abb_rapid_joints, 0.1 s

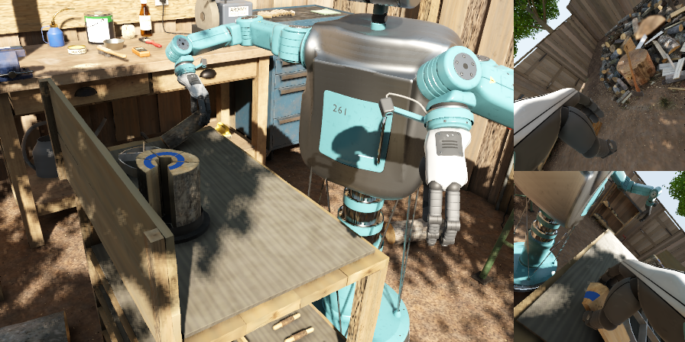R joints 104 121 -101 113 124 -77 -84, 243 -470 85, 4 3 -100, 34 94 4, 45, tips 15 16 124, 21 77 125, 4 77 125. L joints 98 52 -68 97 52 -99 62, 586 351 243, 3 8 -100, -87 -48 -7, 47, tips 16 -15 125, 21 -78 126, 4 -78 126. Torso joints 282. Base. Camera 1174 482 620, -69 -54 -48, -62 78 2
T_ROB_R: MoveAbsJ [103.9,120.9,-101.3,112.9,123.8,-77.1,-84.1], vmax, fine, tool0;
T_ROB_R: g_MoveTo 45.3;
T_ROB_R: Set_thumb [14.8,16.5,123.8];
T_ROB_R: Set_index [21.3,77.0,125.2];
T_ROB_R: Set_middle [4.0,76.6,125.1];
T_ROB_L: MoveAbsJ [97.7,52.0,-68.0,97.1,51.7,-98.7,62.3], vmax, fine, tool0;
T_ROB_L: g_MoveTo 47.4;
T_ROB_L: Set_thumb [15.6,-15.3,124.7];
T_ROB_L: Set_index [21.2,-77.9,125.5];
T_ROB_L: Set_middle [3.8,-77.6,125.6];
Set_torso [281.9];
Set_base [0.0,0.0,0.0];

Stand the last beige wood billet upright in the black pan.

T_ROB_R: MoveAbsJ [105.9,119.0,-99.2,111.3,123.9,-79.0,-81.7], vmax, fine, tool0;
T_ROB_R: g_MoveTo 30.3;
T_ROB_R: Set_thumb [15.4,27.4,122.3];
T_ROB_R: Set_index [21.0,70.7,124.3];
T_ROB_R: Set_middle [4.1,73.3,124.7];
T_ROB_L: MoveAbsJ [97.3,52.0,-68.2,97.1,51.5,-98.4,62.5], vmax, fine, tool0;
T_ROB_L: g_MoveTo 47.5;
T_ROB_L: Set_thumb [15.7,-15.4,124.7];
T_ROB_L: Set_index [21.1,-78.6,125.5];
T_ROB_L: Set_middle [3.8,-77.7,125.6];
Set_torso [284.9];
